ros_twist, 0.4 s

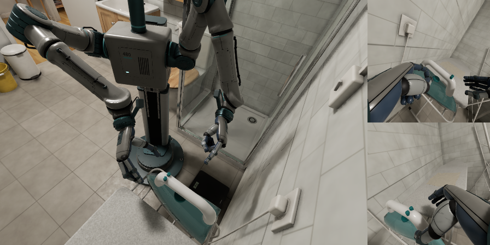R 575 163 1010, 23 75 -62, 96 -29 0, 81, tips 15 -1 122, 21 96 121, 4 94 123, -13 92 120, -28 93 103. L 477 310 1003, 44 -76 -48, -86 -50 0, 0, tips 33 -78 95, 29 -110 116, 5 -29 74, -8 -26 68, -19 -29 64. Camera 810 265 1500, -66 -3 -75, -12 99 7

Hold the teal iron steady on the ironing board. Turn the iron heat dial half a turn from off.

right_twist: {linear: {x: -0.029, y: -0.096, z: 0.110}, angular: {x: 0.01, y: 0.00, z: 0.00}}
right_gripper: {position: 0.080}
right_thumb: {thumb_x: 0.000, thumb_y: 0.000, thumb_z: 0.000}
right_index: {index_x: 0.000, index_y: 0.000, index_z: 0.000}
right_middle: {middle_x: 0.000, middle_y: 0.000, middle_z: 0.000}
right_ring: {ring_x: 0.000, ring_y: 0.000, ring_z: 0.000}
right_little: {little_x: 0.000, little_y: 0.003, little_z: -0.002}
left_twist: {linear: {x: -0.022, y: 0.010, z: 0.020}, angular: {x: 0.00, y: 0.00, z: 0.00}}
left_gripper: {position: 0.000}
left_thumb: {thumb_x: 0.000, thumb_y: 0.000, thumb_z: 0.000}
left_index: {index_x: 0.000, index_y: 0.000, index_z: 0.000}
left_middle: {middle_x: 0.000, middle_y: 0.000, middle_z: 0.000}
left_ring: {ring_x: 0.000, ring_y: 0.000, ring_z: 0.000}
left_little: {little_x: 0.000, little_y: 0.000, little_z: 0.000}
